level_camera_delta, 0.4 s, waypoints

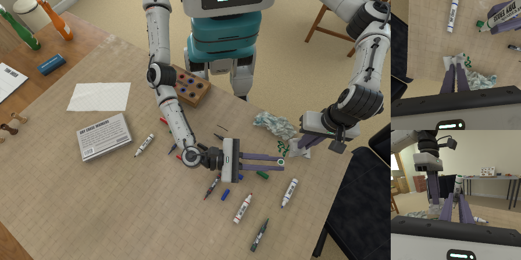R 207 603 170, 100 0 -9, -9 22 -97, 16. L 312 646 244, -4 100 2, -98 -5 22, 7. Camera 1598, -6 90 43, 100 7 0

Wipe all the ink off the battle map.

R500500500500500500484 L500556493498503496500
